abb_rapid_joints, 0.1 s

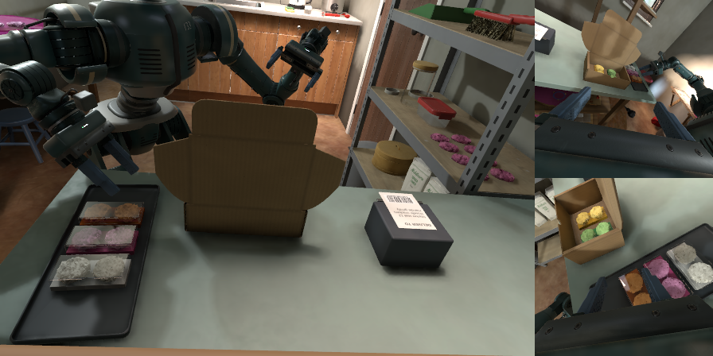R joints 101 94 -98 128 -89 52 1, 421 -309 96, 55 37 -75, 55 -84 -1, 61. L joints 24 39 12 123 -75 84 -6, 399 187 211, 29 -91 -29, -86 -38 33, 110. Torso joints 264. Base. Camera 938 -528 463, -52 65 -55, 73 67 11
T_ROB_R: MoveAbsJ [101.3,93.9,-98.0,128.3,-88.8,51.6,1.5], vmax, fine, tool0;
T_ROB_R: g_MoveTo 60.9;
T_ROB_L: MoveAbsJ [24.2,39.1,11.9,123.2,-74.8,83.5,-5.8], vmax, fine, tool0;
T_ROB_L: g_MoveTo 110.0;
Set_torso [263.9];
Set_base [0.0,0.0,0.0];

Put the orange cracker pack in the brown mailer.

T_ROB_R: MoveAbsJ [100.3,96.4,-98.7,122.8,-76.1,52.2,-20.8], vmax, fine, tool0;
Set_base [-0.1,0.0,0.0];
